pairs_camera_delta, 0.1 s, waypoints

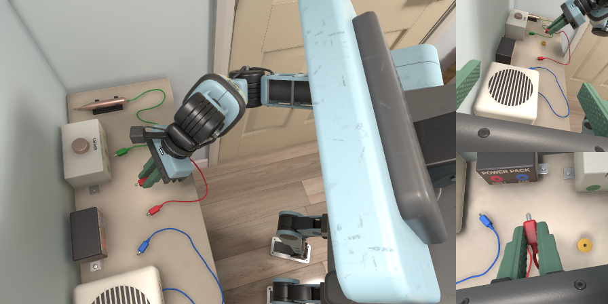R -176 58 681, -60 57 56, -45 -82 36, 13. L -127 363 345, -27 -65 71, 96 -20 18, 110. Base. Camera 784, 8 -44 -90

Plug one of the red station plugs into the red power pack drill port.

R: position x=-10 y=+30 z=+6 rotation rx=-0.8 ry=+3.7 rz=+7.0 grip=-13 | L: position x=+0 y=+0 z=+0 | base forward=+0 left=+0 turn_left=+0.0
